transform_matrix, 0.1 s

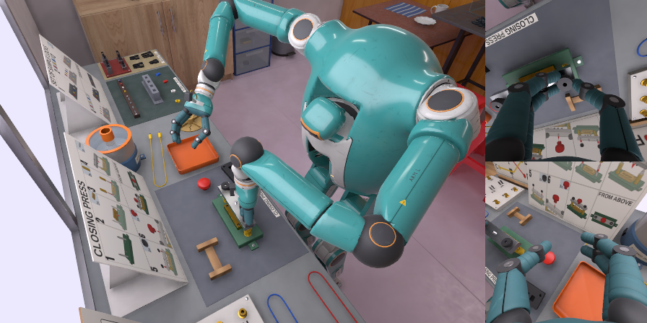R 469 -223 163, 66 47 -59, 56 -83 -2, 45, tips 0 -31 145, 12 30 146, -12 30 147. L 426 73 101, 0 1 -100, 43 90 0, 17, tips 0 17 145, 12 -16 146, -12 -17 147. Base. Camera 672 495 809, -34 -61 -71, -87 49 -1
right matrix: 0.491 0.564 0.664 0.469 0.319 -0.826 0.465 -0.223 0.811 -0.017 -0.585 0.163; gripper: 0.045; thumb: 0.000 -0.031 0.145; index: 0.012 0.030 0.146; middle: -0.012 0.030 0.147
left matrix: -0.902 0.431 -0.003 0.426 0.431 0.902 0.006 0.073 0.005 0.004 -1.000 0.101; gripper: 0.017; thumb: 0.000 0.017 0.145; index: 0.012 -0.016 0.146; middle: -0.012 -0.017 0.147
base: 0.000 0.000 0.000

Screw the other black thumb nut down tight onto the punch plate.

right thumb: 0.000 -0.031 0.146; index: 0.012 0.030 0.147; middle: -0.012 0.031 0.146
left matrix: -0.622 0.783 0.000 0.428 0.783 0.622 0.007 0.073 0.005 0.004 -1.000 0.101; gripper: 0.002; thumb: 0.000 0.007 0.142; index: 0.012 -0.009 0.144; middle: -0.012 -0.009 0.144
